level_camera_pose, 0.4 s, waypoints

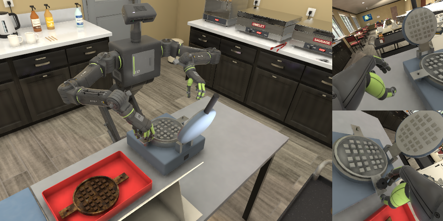R -73 724 841, 0 100 0, 99 0 -15, 35, tips 16 24 124, 25 77 126, 7 71 126, -10 40 66, -21 39 59. L 177 669 1126, -10 88 -46, -71 26 66, 48, tips 15 -16 124, 24 -78 125, 7 -79 126, -10 -40 66, -21 -39 59. Base. Camera 877, 2 56 83, 100 -4 0
R482681460500600500599500485035t500500500i500500500m500500500r500500500l500500500 L544667532490588454429526566048t500500500i500500500m500500500r500500500l500500500 B500500500

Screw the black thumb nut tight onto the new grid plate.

R486681463499600500599501484030i498492499m499498499l499500500 L544667531490588454430527566048i500501500 B500499499
